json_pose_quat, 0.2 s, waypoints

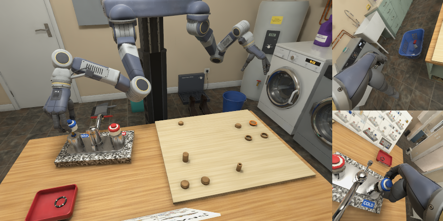R 374 -527 136, 0 0 -100, 90 -44 0, 34, tips 15 20 124, 25 70 125, 6 69 125, -10 43 56, -22 42 51. L 348 424 169, 0 0 -100, -80 -60 0, 96, tips 15 12 123, 21 -106 124, 4 -106 125, -13 -107 122, -28 -104 102. Base. Camera 1005 -417 539, -76 34 -55, 42 91 -2
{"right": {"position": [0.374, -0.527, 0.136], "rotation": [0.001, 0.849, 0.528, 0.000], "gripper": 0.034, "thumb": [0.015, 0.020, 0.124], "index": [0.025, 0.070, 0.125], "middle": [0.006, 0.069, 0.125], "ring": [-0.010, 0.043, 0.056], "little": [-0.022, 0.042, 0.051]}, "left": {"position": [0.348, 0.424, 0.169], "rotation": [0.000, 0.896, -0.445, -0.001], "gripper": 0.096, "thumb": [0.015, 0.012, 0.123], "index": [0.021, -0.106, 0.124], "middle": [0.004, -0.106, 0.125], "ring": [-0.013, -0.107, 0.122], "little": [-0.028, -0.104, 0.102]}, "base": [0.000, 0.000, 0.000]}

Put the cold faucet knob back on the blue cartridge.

{"right": {"position": [0.374, -0.527, 0.111], "rotation": [-0.003, 0.851, 0.526, -0.001], "gripper": 0.020, "thumb": [0.019, 0.057, 0.111], "index": [0.022, 0.051, 0.119], "middle": [0.005, 0.051, 0.118], "ring": [-0.010, 0.042, 0.056], "little": [-0.021, 0.041, 0.051]}, "left": {"position": [0.347, 0.424, 0.169], "rotation": [0.000, 0.892, -0.452, 0.002]}, "base": [0.000, 0.000, -0.001]}
